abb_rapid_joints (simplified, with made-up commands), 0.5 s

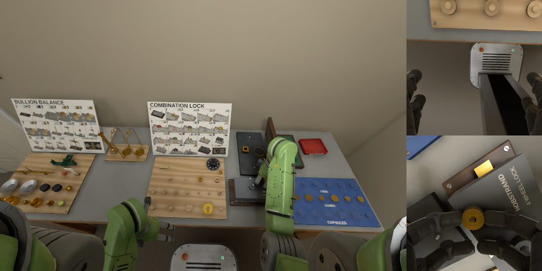R joints 11 -18 42 84 127 139 -33, 425 -265 70, 0 0 -100, -86 51 0, 20, tips 19 -19 130, 18 17 131, -18 10 128, -18 -10 128. L joints -6 -59 30 137 126 140 -138, 188 187 121, 0 0 -100, 0 -100 0, 126, tips 18 74 147, 18 -74 147, -18 -74 147, -18 74 147. Torso joints 804. Base. Camera 105 1 813, 61 2 -79, 2 -100 0
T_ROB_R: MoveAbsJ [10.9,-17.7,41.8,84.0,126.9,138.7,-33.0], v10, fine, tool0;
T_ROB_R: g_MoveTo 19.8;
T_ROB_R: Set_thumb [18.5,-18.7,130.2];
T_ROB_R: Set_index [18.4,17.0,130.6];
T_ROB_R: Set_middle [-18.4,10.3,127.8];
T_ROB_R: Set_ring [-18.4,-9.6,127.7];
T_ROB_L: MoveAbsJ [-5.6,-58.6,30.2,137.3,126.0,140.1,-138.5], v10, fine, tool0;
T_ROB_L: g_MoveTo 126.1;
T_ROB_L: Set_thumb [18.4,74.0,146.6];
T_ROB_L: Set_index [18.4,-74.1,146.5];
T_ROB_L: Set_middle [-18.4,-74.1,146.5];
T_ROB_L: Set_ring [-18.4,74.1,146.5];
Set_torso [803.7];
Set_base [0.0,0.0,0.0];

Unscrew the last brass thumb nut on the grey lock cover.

T_ROB_R: MoveAbsJ [11.8,-26.9,52.4,80.3,130.6,133.8,-94.8], v100, fine, tool0;
T_ROB_R: g_MoveTo 5.0;
T_ROB_R: Set_thumb [18.6,-15.2,128.8];
T_ROB_R: Set_index [18.4,11.5,128.4];
T_ROB_R: Set_ring [-18.4,-9.5,127.7];
T_ROB_L: MoveAbsJ [-5.5,-58.6,30.2,137.3,126.0,140.1,-138.5], v10, fine, tool0;
Set_base [-0.1,-0.1,0.0];
